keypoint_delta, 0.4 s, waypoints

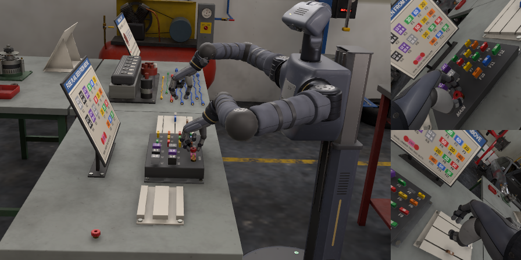R -35 571 1943, 0 100 0, -100 0 -4, 23, tips 14 28 124, 24 66 125, 6 65 125, -10 40 66, -22 39 60. L 26 673 1623, 0 100 0, 96 0 -28, 14, tips 17 -33 124, 24 -61 125, 6 -64 126, -10 -41 58, -21 -40 53. Base. Camera 1554, 2 35 94, 100 -5 0

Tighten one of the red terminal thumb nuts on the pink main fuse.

R500500500496500499505500499t500500500i500500500m500500500r500500500l500500499 L499499498485500498516500502t503470487i497513495m499518491r500499498l500499497 B500500500
